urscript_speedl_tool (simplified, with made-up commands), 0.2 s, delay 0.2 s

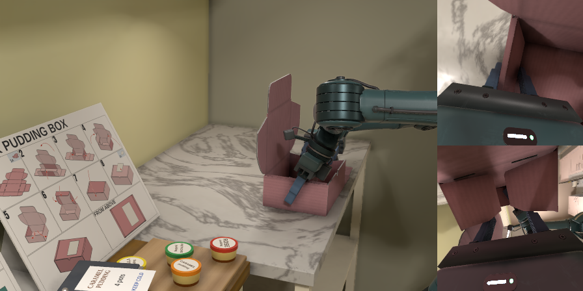R 273 468 1450, -38 24 -89, 92 0 -39, 65. L 189 516 1282, -44 90 1, 39 18 91, 36. Base. Camera 549, 0 29 96, 100 -1 0

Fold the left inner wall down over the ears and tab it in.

right: speedl(in_tool([0.000, 0.000, 0.000, 0.00, 0.00, 0.00]), a=5)
right: rq_move(106)
left: speedl(in_tool([0.003, -0.002, 0.001, -0.01, -0.02, 0.00]), a=5)
left: rq_move(188)
set_base([0.000, 0.000, 0.00])
